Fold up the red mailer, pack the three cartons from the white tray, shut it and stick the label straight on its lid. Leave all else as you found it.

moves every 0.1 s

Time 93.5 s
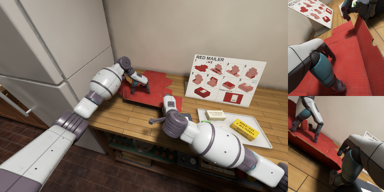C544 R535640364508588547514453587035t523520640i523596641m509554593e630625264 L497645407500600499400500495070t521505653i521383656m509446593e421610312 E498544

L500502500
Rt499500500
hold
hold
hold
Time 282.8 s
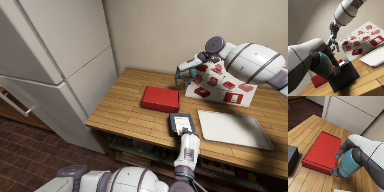C544 R561613389498599484405503533017t521532653i523584655m509555593e642567296 L550628311519565574484576438000t522453652i526436655m509446584e425648269 E498544

L495479473t501489497i502514495m500499498e508504495
L495474473t501488496i502513495e512505496
L496467475e518505496
L496459478t502486495i502514494m500500498e525504500
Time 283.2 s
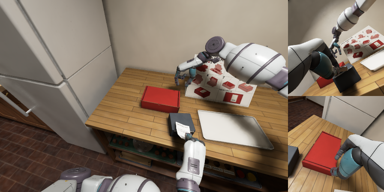C544 R561613389498599484405503533017t521532653i523584655m509555593e642567296 L548618301520565574483576437000t521453652i525438654m509445582e429650268 E498544

L497454487500496500500e534508493
L496458501501491499500t503484495i503516494m500500498e542513481
L496469516501485499500e544515473
L495484528502482499500e539514471
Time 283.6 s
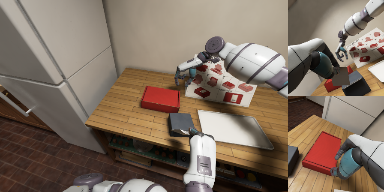C544 R561613389498599484405503533017t521532653i523584655m509555593e642567297 L546602300513564575491576436000t522452652i526438654m509445580e444654263 E498544

L496494535502480499500e532507481
L495500537503480499500e527499500
L495498539503480499500e524490520
L495500541502480499500e520484535
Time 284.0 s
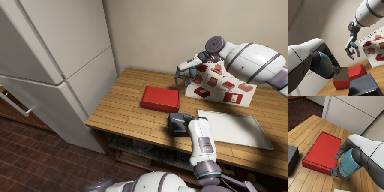C544 R561612389498599484405503533017t521532653i523584655m509555593e642567297 L543600314493563578509578438000t522453653i527438654m509445580e456655261 E498544

L495498545502482498500e513476548
L493498550502485498500e503473551
R500501500 L491498553502492498500e495485529
L489498555502500498500e489501499
